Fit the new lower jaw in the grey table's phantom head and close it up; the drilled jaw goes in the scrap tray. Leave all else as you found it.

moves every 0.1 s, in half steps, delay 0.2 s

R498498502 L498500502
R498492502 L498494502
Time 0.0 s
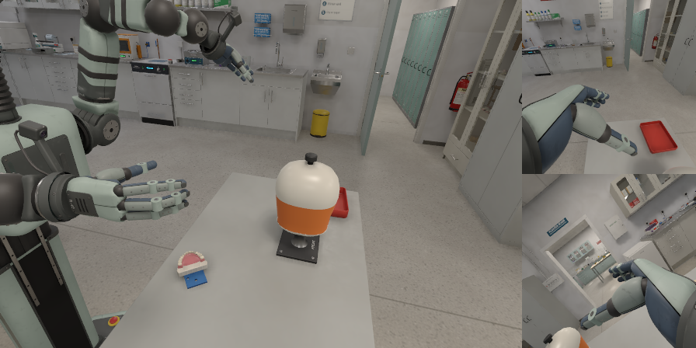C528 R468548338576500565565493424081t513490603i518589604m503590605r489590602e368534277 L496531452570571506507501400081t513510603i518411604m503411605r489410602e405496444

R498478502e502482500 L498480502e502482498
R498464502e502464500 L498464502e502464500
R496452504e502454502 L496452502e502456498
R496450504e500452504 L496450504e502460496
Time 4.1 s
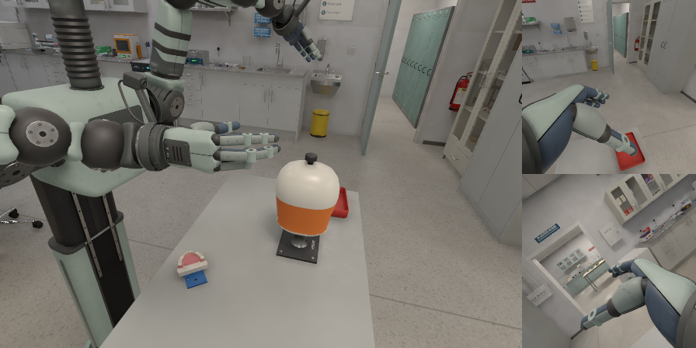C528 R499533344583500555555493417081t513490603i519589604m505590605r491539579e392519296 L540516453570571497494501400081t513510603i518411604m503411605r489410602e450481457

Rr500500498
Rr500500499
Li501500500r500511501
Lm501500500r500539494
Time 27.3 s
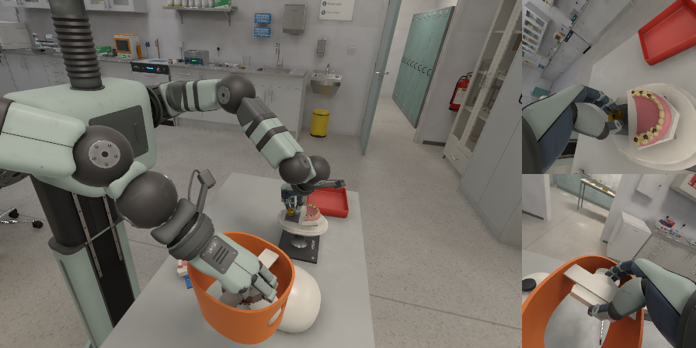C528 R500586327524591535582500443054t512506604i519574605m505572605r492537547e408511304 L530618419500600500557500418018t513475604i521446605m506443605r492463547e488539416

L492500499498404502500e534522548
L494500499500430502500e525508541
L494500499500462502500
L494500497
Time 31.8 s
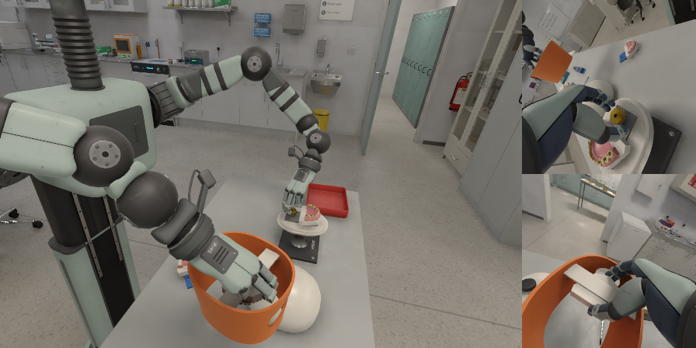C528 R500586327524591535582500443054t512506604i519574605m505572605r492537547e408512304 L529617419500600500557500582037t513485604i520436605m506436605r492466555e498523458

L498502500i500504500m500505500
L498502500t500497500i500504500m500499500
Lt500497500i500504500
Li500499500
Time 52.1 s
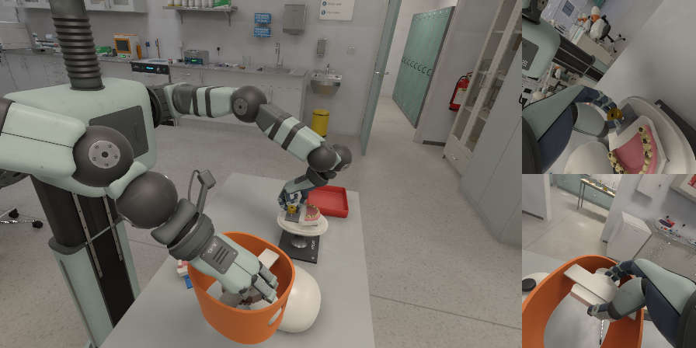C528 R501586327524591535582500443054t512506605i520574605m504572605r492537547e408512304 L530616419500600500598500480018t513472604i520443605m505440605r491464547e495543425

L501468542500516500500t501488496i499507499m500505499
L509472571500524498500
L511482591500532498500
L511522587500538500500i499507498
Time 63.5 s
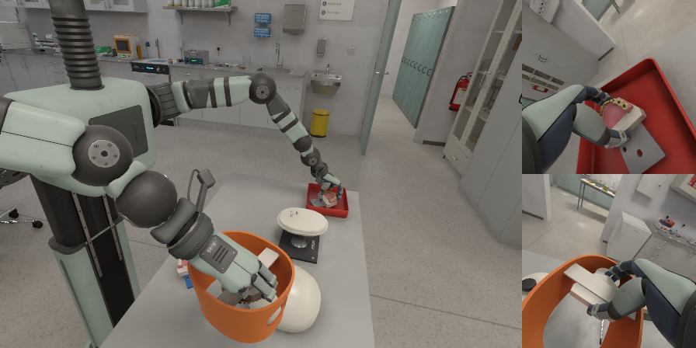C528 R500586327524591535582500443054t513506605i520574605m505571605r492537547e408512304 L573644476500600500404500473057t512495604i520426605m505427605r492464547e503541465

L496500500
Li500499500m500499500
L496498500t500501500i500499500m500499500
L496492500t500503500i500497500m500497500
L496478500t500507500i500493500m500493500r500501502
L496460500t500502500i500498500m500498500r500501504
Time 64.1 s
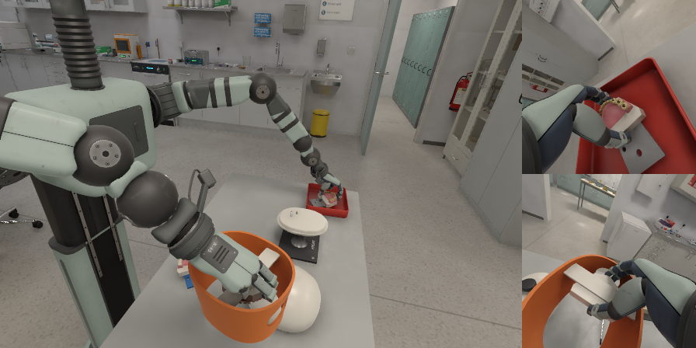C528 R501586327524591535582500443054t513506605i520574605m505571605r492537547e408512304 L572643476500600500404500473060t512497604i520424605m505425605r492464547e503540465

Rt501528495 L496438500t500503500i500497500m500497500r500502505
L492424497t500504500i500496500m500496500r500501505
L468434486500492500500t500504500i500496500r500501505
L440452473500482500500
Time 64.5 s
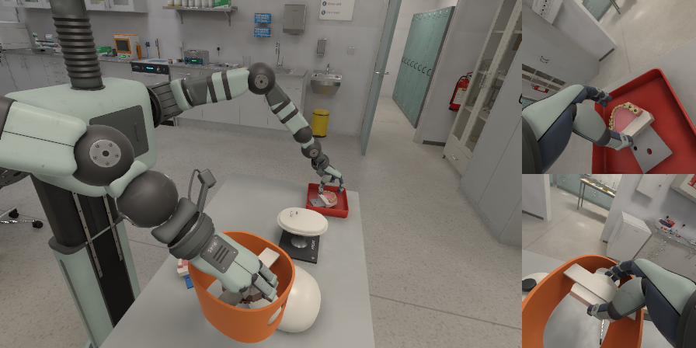C528 R501586327524591535582500443054t513506604i520574605m505571605r492537547e408512304 L572634476500600500404500473068t512501604i520420605m505421605r492466551e501534465

L419472462500478500500r500500502
L408488455500474500500
L403494454502472502500
L406494455502472502500
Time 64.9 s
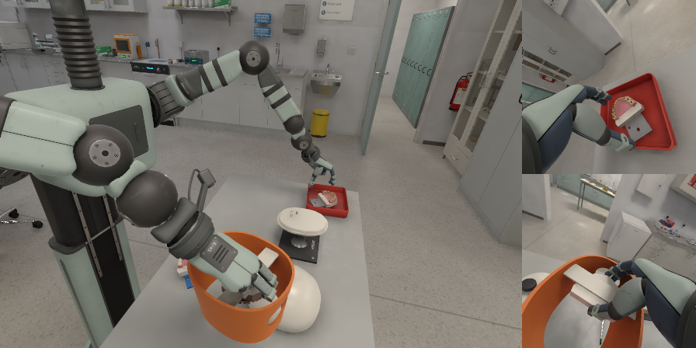C528 R500586327524591535582500443054t512506604i520574605m505571605r492537547e408512304 L559625469500600499408500461075t512505604i520417605m505417605r492466555e496519462

L406496455500474500500
L404498456500474500500
L404496456500472500500
L406496455500470500500
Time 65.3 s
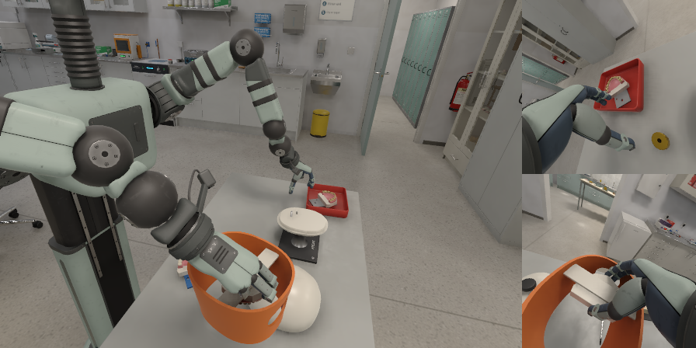C528 R500586327524591535582500443054t512506604i520574605m505571605r492537547e408512304 L536624458500600500419500442075t512505604i520417605m505417605r492466555e491512448

L407498451500470502500
L409498447500468502500
L410500443500462500500
L414504438498458500500
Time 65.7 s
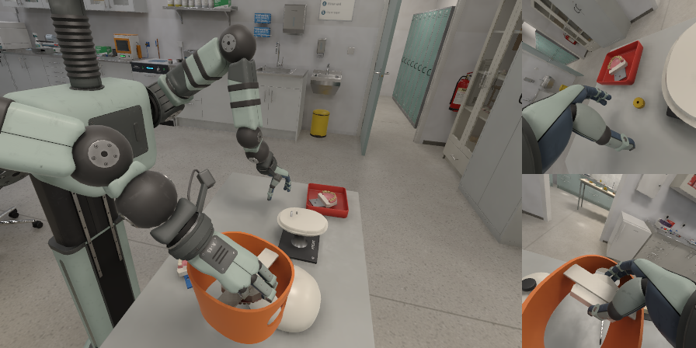C528 R500586327524591535582500443054t512506604i520574605m505571605r492537547e408512304 L516623447500600500434500425075t512505604i520417605m505417605r492466555e485510434

L417506436498456500500
L421506433500454500500
L423506431500452500500
L424508427498452502500
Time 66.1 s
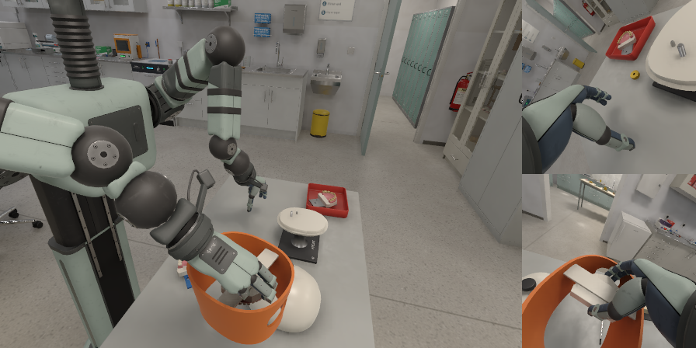C528 R500586327524591535582500443054t512506604i520574605m505571605r492537547e408512304 L499624432500600500461501408075t512505604i520417605m505417605r492466555e479512422

L427508429498452502500
L427508429500450500500
L427508429500450500500
L427508429498452500500e514544484
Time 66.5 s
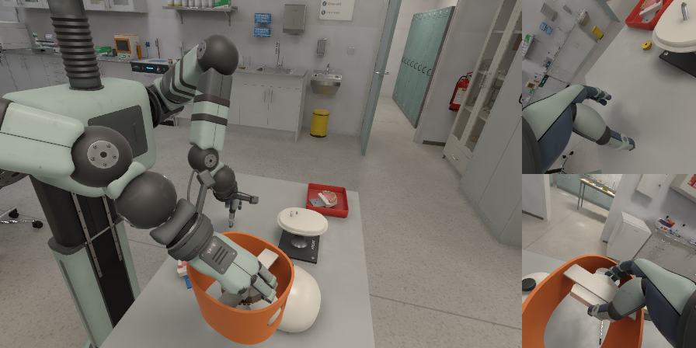C528 R500586326524591535582500443054t512506604i520574605m505571605r492537547e408512304 L483626416500600500497500400075t512505604i520417605m505417605r492466555e477517415

L427508431498452500500e516550486
L429510432500454502500e514552484
L438516441500464502500e514564482
L448522452498476500500e508564481
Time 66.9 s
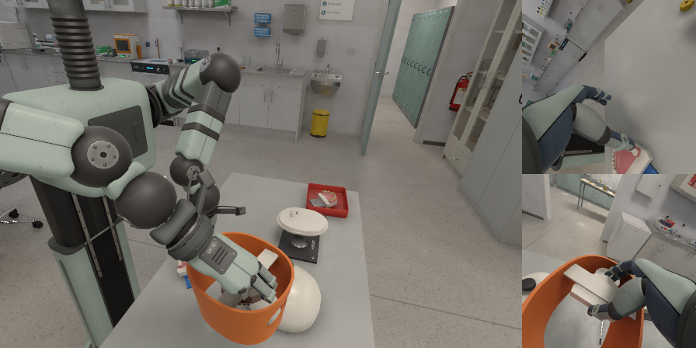C528 R500586327524591535582500443054t512506604i520574605m505571605r492537547e408512304 L467628400500600500532500405075t512505604i520417605m505417605r492466555e480527411

L461524465498488500500e495546478
L475520477e489532479
Rt503528496 L487512492e495516489
L494504501
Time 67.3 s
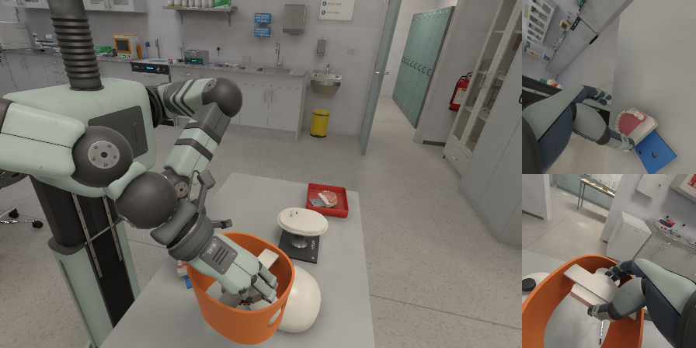C528 R500586326524591535582500443054t512506604i520574605m505571605r492537547e408512304 L459633391500600500543500410075t512505604i520417605m505417605r492466555e480538407

L499500504500500500500
hold
L500502502
L502512502
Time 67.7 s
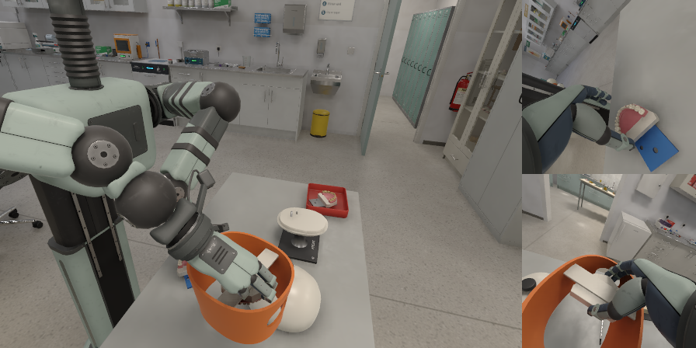C528 R500586327524591535582500443054t512506605i520574605m505571605r492537547e408512304 L458634391500600500543500410075t512505604i520417605m505417605r492466555e480538407

L504522503
L504532503e506538497
L504538503
L500536504
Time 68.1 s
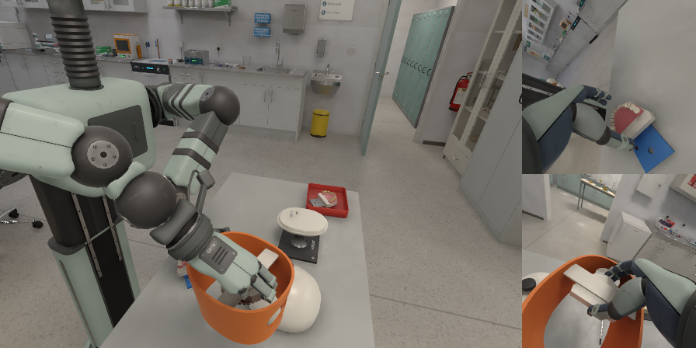C528 R500586326524591535582500443054t512506605i520574605m505571605r492537547e408512304 L459637391500600500543500410075t512505604i520417605m505417605r492466555e479540406

L500528502t500498500i500502500m500502500
L498516502t500494500i500506500m500506500
Lt500491500i500509500m500509500
L498500502t500490500i500510500m500511500
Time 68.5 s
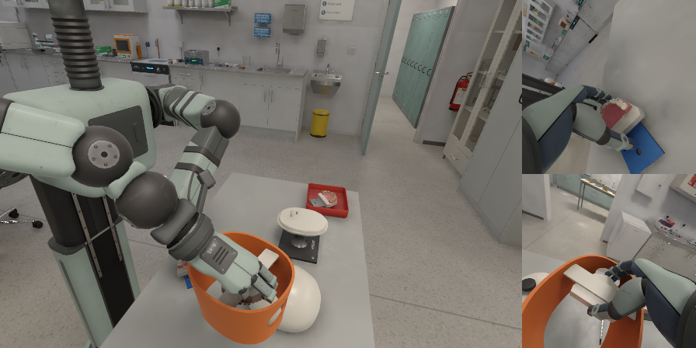C528 R500586326524591535582500443054t512506605i520574605m505571605r492537547e408512304 L459645391500600500543500410071t513502605i520419605m505419605r492466555e479548405

L498502502t500495500i500505500m500505500
L499502504500498500500t500499500i500505500m500500501
L499500504t500495500i499502500m500502500
Lt501486500i499506500m500506499r500500498
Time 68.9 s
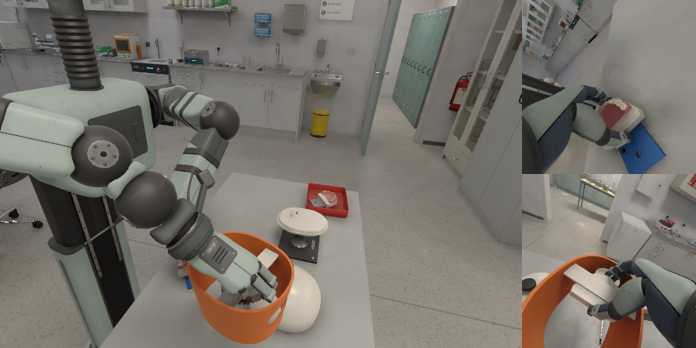C528 R500586327524591535582500443054t512506605i520574605m505571605r492537547e408512304 L459645391500600500543500410058t513496604i520427605m505426605r492466555e479548405

Lt502477498i499509500m500511498
Lt502476498i499510500r500500497
Lt501476497i499512499m500511498
Lm500512498r500500498
Lt501477497r500500498
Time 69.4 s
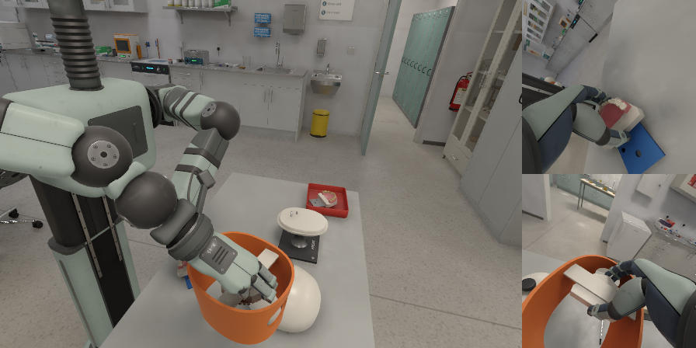C528 R500586326524591535582500443054t512506605i520574605m505571605r492537547e408512304 L459645391500600500543500410055t513494605i520428605m505427605r492466552e479548405

Lr500500498
hold
Lr500500498
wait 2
L501500506r500499499
hold
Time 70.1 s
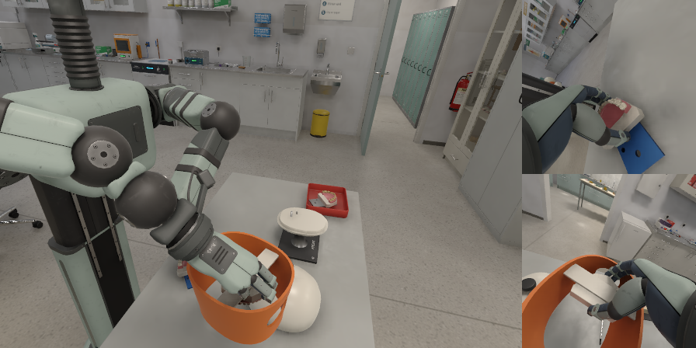C528 R500586326524591535582500443054t512506605i520574605m505571605r492537547e408512304 L459645391500600500543500410054t512494605i520428605m505427605r492466549e479548405

hold
hold
L498484502r500499499
L502466504500506500500
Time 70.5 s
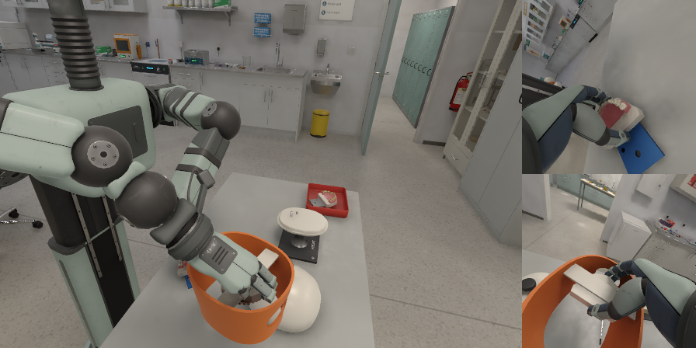C528 R500586327524591535582500443054t512506605i520574605m505571605r492537547e408512304 L460645391500600500543500410054t512494605i520428605m505427605r492465548e480548405

L522452511500522500500
L540444517500538500500
L557438521500554498500
L569434524500566498500
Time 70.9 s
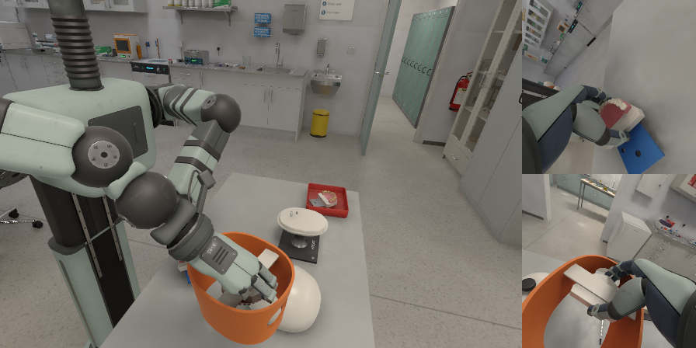C528 R500586326524591535582500443054t512506605i520574605m505571605r492537547e408512304 L463638392500600500533500406054t512494605i520428605m505427605r492464547e479539406

L574432525500568500500
L576430525500570500500
L574430527500570500500
L574432527500568500500
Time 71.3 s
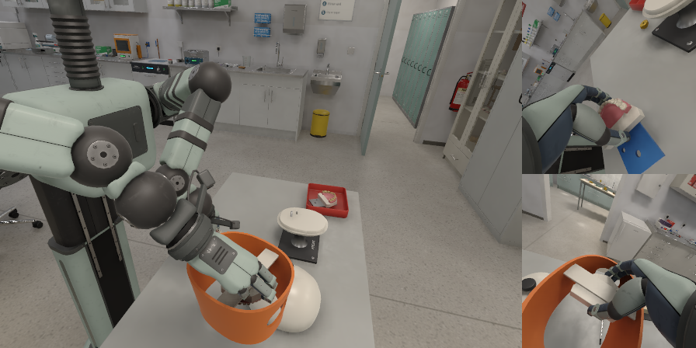C528 R500586326524590535582500443054t512506605i520574605m505571605r492537547e408512304 L478623397500600500485500401054t512494605i520428605m505427605r492464547e472521408

L578438524500568500500
L580448526500568500500
L588468529500570500500
L597488530500570498500
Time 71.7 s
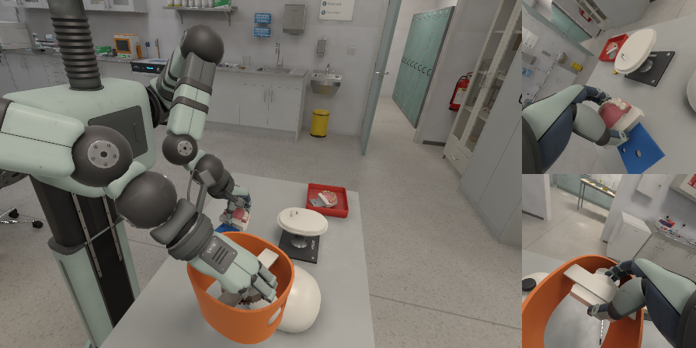C528 R500586327524591535582500443054t512506605i520574605m505571605r492537547e408512304 L495610402500600500439500421054t512494605i520428605m505427605r492464547e469506418

L601502532500570498500
L599506532500570500500
L597508530498570500500
L599508530498570500500
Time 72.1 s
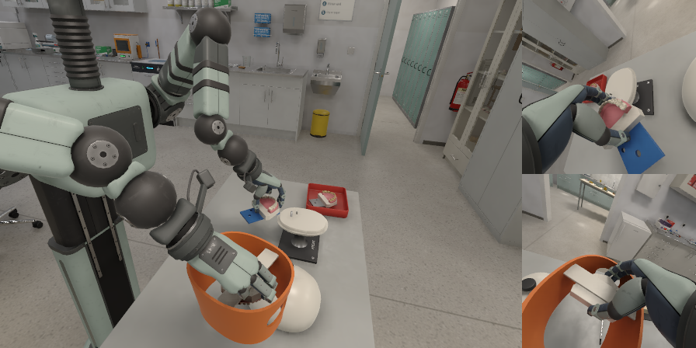C528 R500586326524590535582500443054t512506605i520574605m505571605r492537547e408512304 L516608408500600500407500462054t512494605i520428605m505427605r492464547e476502431

L592508529500564500500
L580508526500556498500
L557512519500540498500
L528518511500522500500e526528531
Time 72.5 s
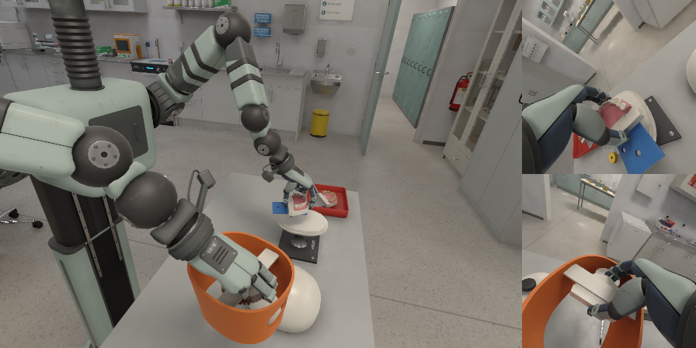C528 R500586327524591535582500443054t512506605i520574605m505571605r492537547e408512304 L534610413499600500400499505054t512494605i520428605m505427605r492464547e484504446

L508512503500510500500
L500502500
hold
hold
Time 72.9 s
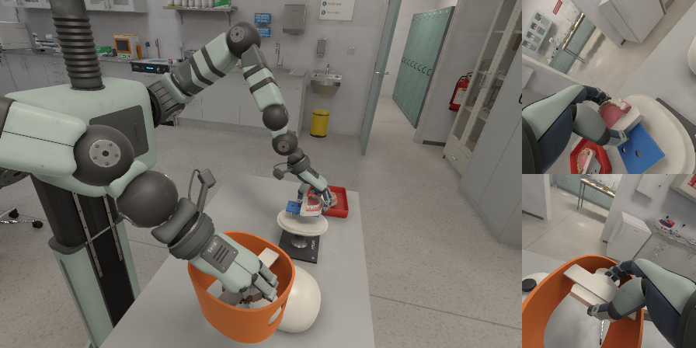C528 R501586327524591535582500443054t512506605i520574605m505571605r492537547e408512304 L543613415500600500403500526054t512494605i520428605m505427605r492464547e489509455

hold
hold
hold
L496498500
hold
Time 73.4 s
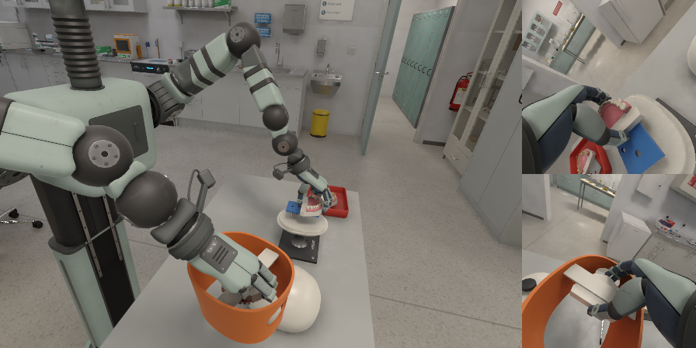C528 R500586327524591535582500443054t512506605i520574605m505571605r492537547e408512304 L543613415500600500403500525054t512494605i520428605m505427605r492464547e489509455

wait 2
L498506498
L498512496
L498514498
L498512500
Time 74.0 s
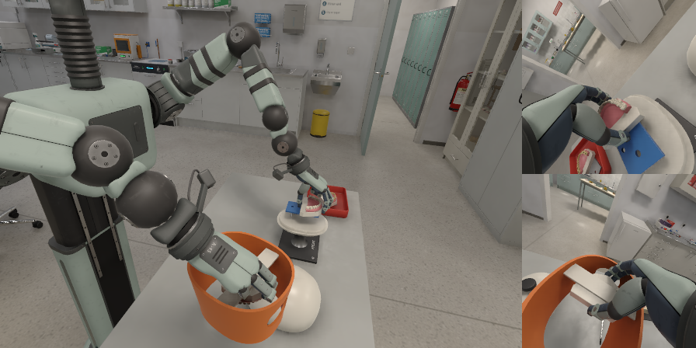C528 R500586327524591535582500443054t512506605i520574605m505571605r492537547e408512304 L542614415500600500403500525054t512494605i520428605m505427605r492464547e490510454

hold
L498500502
hold
hold
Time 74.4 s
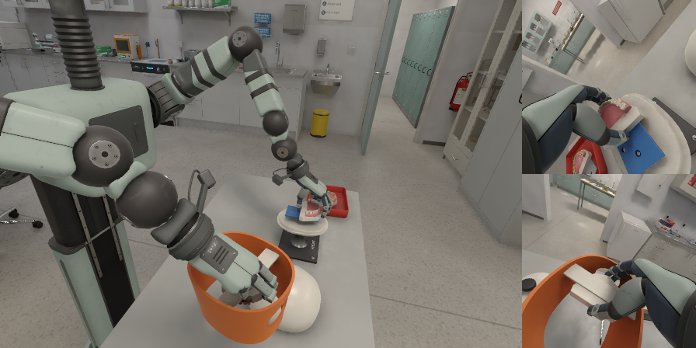C528 R500586327524591535582500443054t512506605i520574605m505571605r492537547e408512304 L542616415500600500403500525054t512494605i520428605m505427605r492464547e491511454

L498506500
L498514500
L498516502
L498514502
L498508502
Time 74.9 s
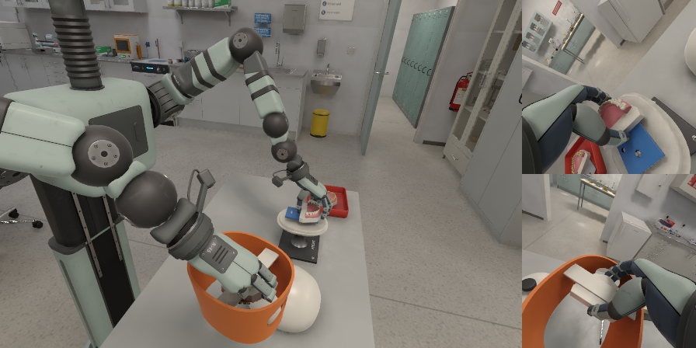C528 R500586327524591535582500443054t512506605i520574605m505571605r492537547e408512304 L542618414500600500403500525054t512494605i520428605m505427605r492464547e492512453

hold
hold
hold
Lt501488500i499506500m501506500
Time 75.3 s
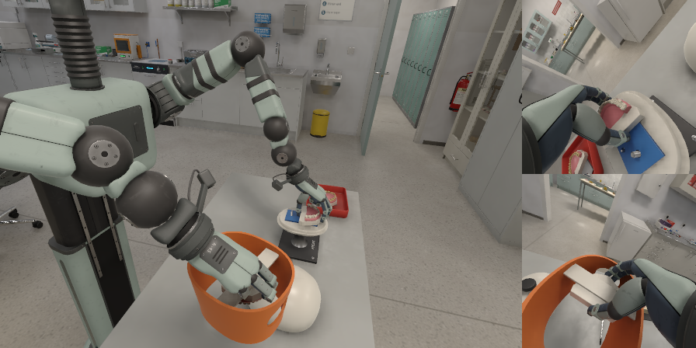C528 R500586327524591535582500443054t512506605i520574605m505571605r492537547e408512304 L542620415500600500403500525054t512494605i520428605m505427605r492464547e493514452

L498496502t501500500i500501500m500501500
Lt500501500i500499500m500499500
L498496502
Lt499500500i500499500m500499500
L496492500i500499500m500499500
L496476500t500504500i500494500m500495500
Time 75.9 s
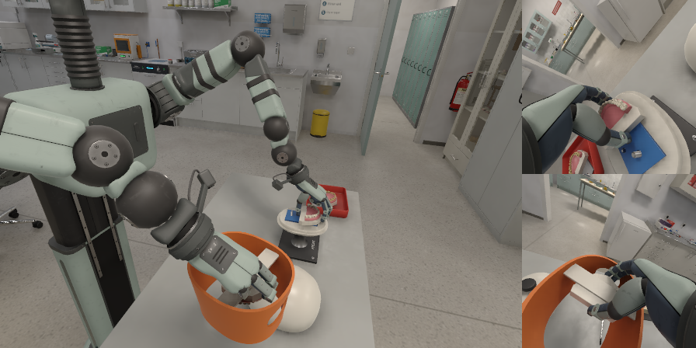C528 R500586327524591535582500443054t512506605i520574605m505571605r492537547e408512304 L543620415500600500403500525058t513497605i521427605m505425605r492464547e492513453

L496460502500498500500t500505500m500494500r500501504
L495448511500490500500i499495500m500496500r500502505
L494448519500478500500t500498500i499503500m501503500r500502508
L492462533500458500500t501493500i499508500m500508500
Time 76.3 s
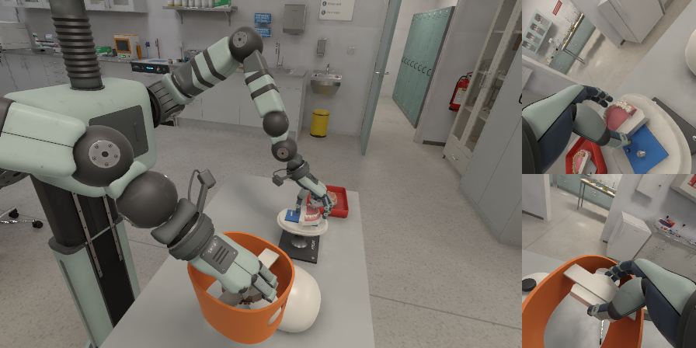C528 R500586327524591535582500443054t512506605i520574605m505571605r492537547e408512304 L542614415500600500403500524067t512501605i521421605m505421605r492465549e489508454

L489480544500440500500t501489500i500511500m500510500r500500503
L488486550500430500500t500489500i500511500m500511500
L486488552500428500500t500496500i500505500m500505500
L487490554500428500500t500496500i500504500m500505500
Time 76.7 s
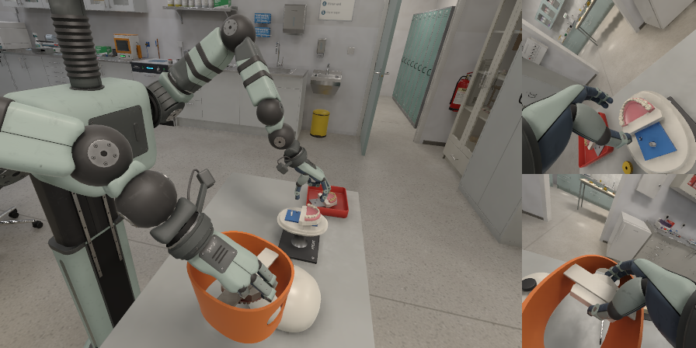C528 R500586327524591535582500443054t512506605i520574605m505571605r492537547e408512304 L541607422500600500401500489052t513494605i520430605m505428605r492467555e485504450

L487494554500426500500t500501500i500501500m500501500
L488510546500426500500t500494500i500503500m500503500
L491526537500428500500t500499500i500501500m500501500
L492538531500428500500t500499500
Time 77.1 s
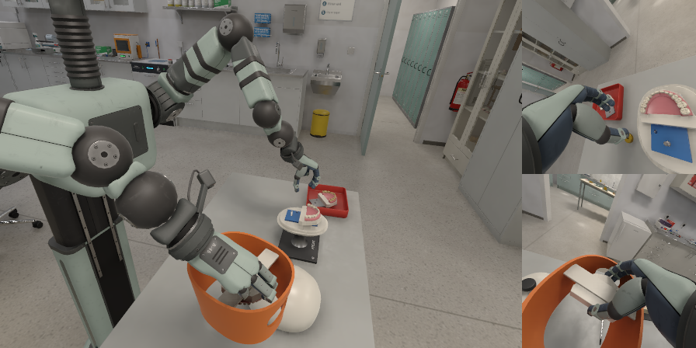C528 R500586327524591535582500443054t512506605i520574605m505571605r492537547e408512304 L538606433500600500421500439043t513490605i520434605m505434605r492466555e486506445

L494544529500428500500t500499500
L493548527500430500500
L493548527500430500500
L492546529498430500500
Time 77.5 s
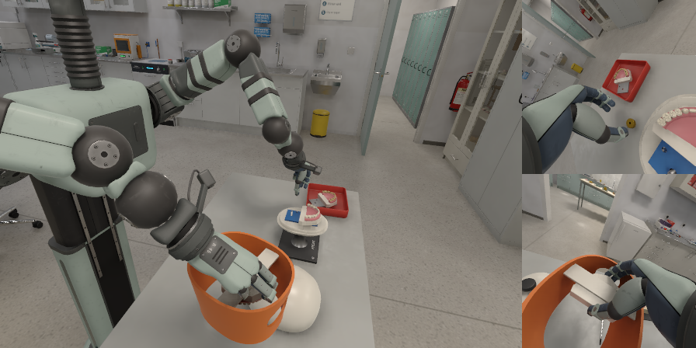C528 R500586327524591535582500443054t512506605i520574605m505571605r492537547e408512304 L537613439500600500458500409040t513488605i520435605m505435605r492466555e490515440

L492546529498428500500
L494546529500428500500
L493546527500430500500e516572486
L493542525498436500500e513566492
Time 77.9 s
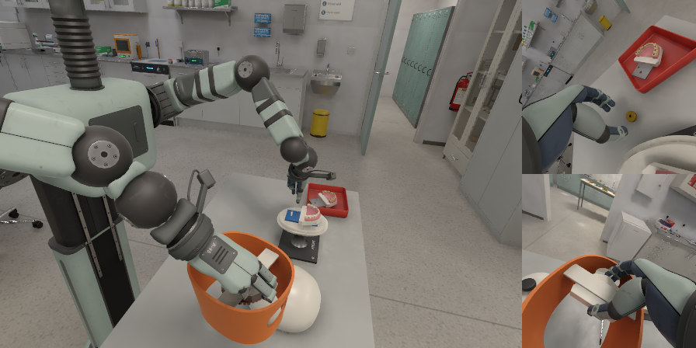C528 R500586327524591535582500443054t512506605i520574605m505571605r492537547e408512304 L536625446500600500517500401039t513486605i520435605m505435605r492466555e498533438

L493538523498442500500e510562497
L494534517500458500500
L495526511500476500500
L495514505
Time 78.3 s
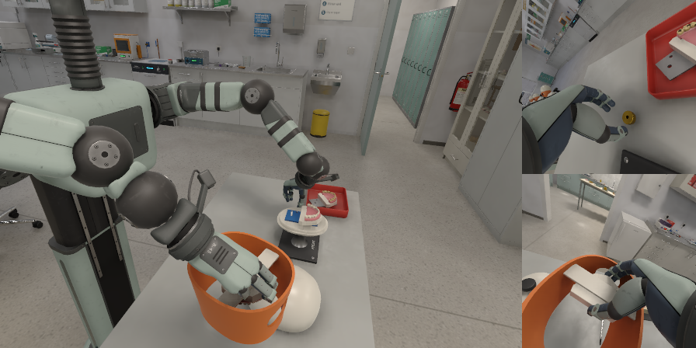C528 R500586327524591535582500443054t512506605i520574605m505571605r492537547e408512304 L535634451500600500560500420039t513486605i520435605m505435605r492466555e500545438

hold
L496498502500500500500
hold
hold
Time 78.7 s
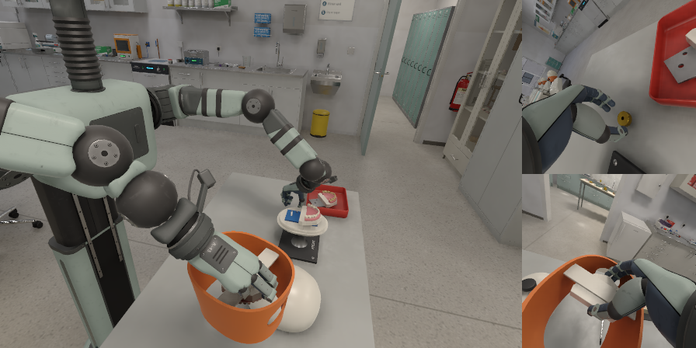C528 R500586327524591535582500443054t512506605i520574605m505571605r492537547e408512304 L535637451500600500565500424039t513486605i520435605m505435605r492466555e500547439

hold
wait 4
L494512503t500499500m500501500
L493526505
L495532505
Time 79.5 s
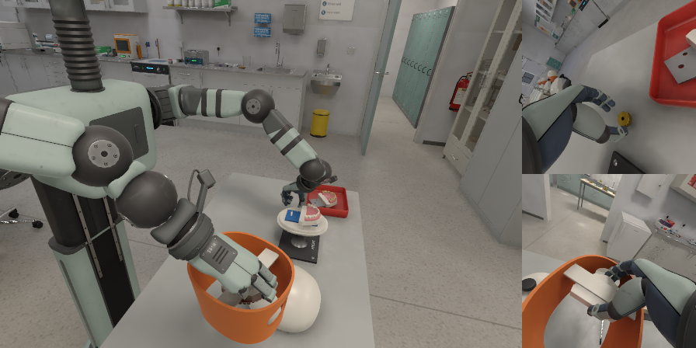C528 R500586327524591535582500443054t512506605i520574605m505571605r492537547e408512304 L535637452500600500565500424039t513486605i520435605m505435605r492466555e501548438

L497528504t500498500i500502500m500502500
L496518502t500495500i500505500m500505500
Lt500492500i500508500m500508500
L496502502t500490500i500510500m500510500
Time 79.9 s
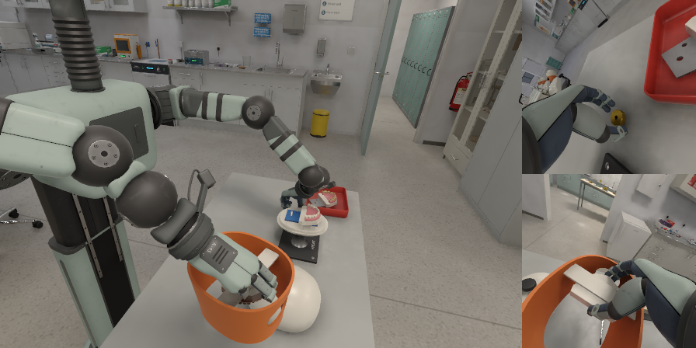C528 R500586327524591535582500443054t512506605i520574605m505571605r492537547e408512304 L534643452500600500565500424037t513485605i520436605m505436605r492466555e501552438

Lt500495500i500505500m500505500
Lt500495500i500505500m500505500
Lt500501500i500505500m500500499
hold
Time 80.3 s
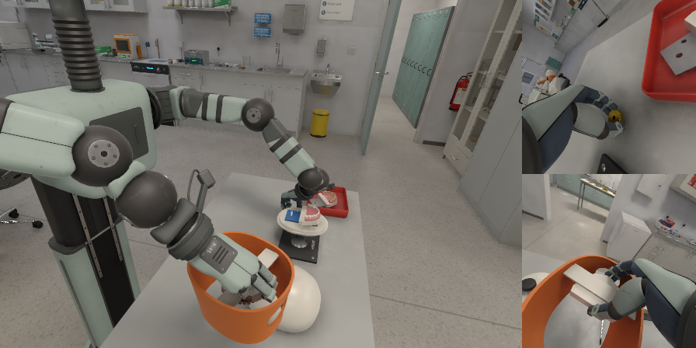C528 R500586327524591535582500443054t512506605i520574605m505571605r492537547e408512304 L534644452500600500565500424021t513478605i520445605m505444606r492466555e501553438

Lt500493498i500502499m500504498
Lt501484496i499504498m500507498r500499498
Lt501483495r500500497
Lt501483495i499506498m500508498
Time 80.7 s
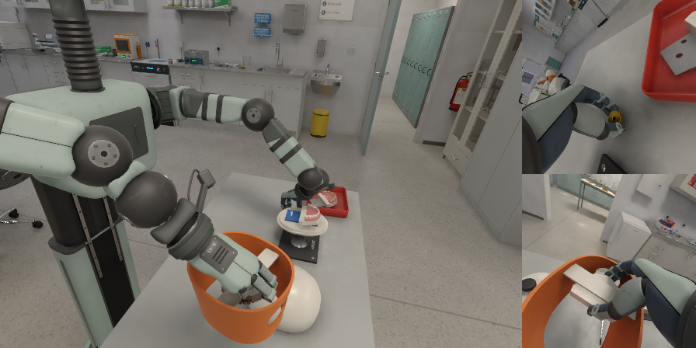C528 R500586327524591535582500443054t512506605i520574605m505571605r492537547e408512304 L534644452500600500565500424020t513479605i520448605m505445605r492466555e501553438

Rt504528496m500487498 Lm500509497r500500498
Li499507498r500500498
Lm499510496r500500498
L496496502t501483495r500500498
